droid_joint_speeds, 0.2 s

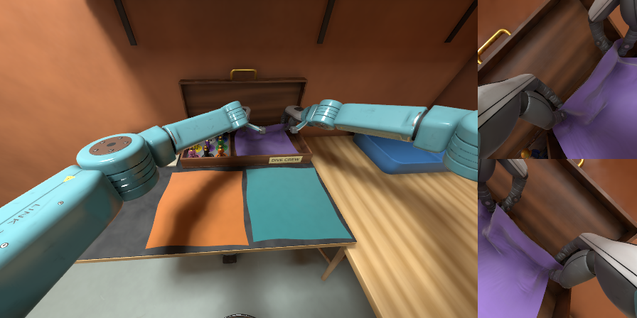R joints 108 36 -114 71 -128 22 -122, 757 -227 67, 38 8 -92, 90 20 39, 0, tips 15 41 122, 22 55 124, 4 56 123. L joints 95 -5 -89 44 34 -45 61, 755 -58 70, 38 -7 -92, -90 18 -39, 0, tips 15 -40 123, 21 -53 125, 5 -55 124. Torso joints 226. Base. Head -3 43. Camera 185 -4 425, 73 -4 -68, -5 -100 0

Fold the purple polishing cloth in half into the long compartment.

[-0.03, -0.03, 0.00, -0.06, 0.00, -0.03, 0.00, 1.00, 0.000, 0.000, 0.000, 0.000, 0.000, 0.000, 0.000, 0.000, 0.000, -0.02, -0.04, 0.00, -0.12, 0.01, 0.07, -0.04, 1.00, 0.000, 0.000, 0.000, 0.000, 0.000, 0.000, 0.000, 0.000, 0.000, 0.000, 0.000, 0.000, 0.00, 0.00, 0.00]
